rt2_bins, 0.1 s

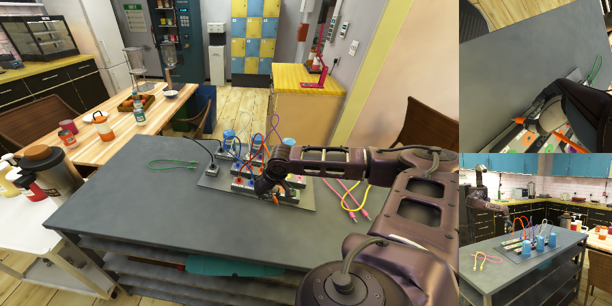R 357 -411 92, -12 -55 -83, 61 62 -50, 16, tips 13 19 104, 13 60 106, 5 37 62, -9 34 55, -18 32 50. Base. Head -37 38. Camera 119 -55 594, 63 -47 -62, -60 -80 0

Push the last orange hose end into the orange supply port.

0 130 122 125 124 125 141 203 128 128 128 128 128 128 128 128 128 128 128 128 128 128 128 128 128 128 128 128
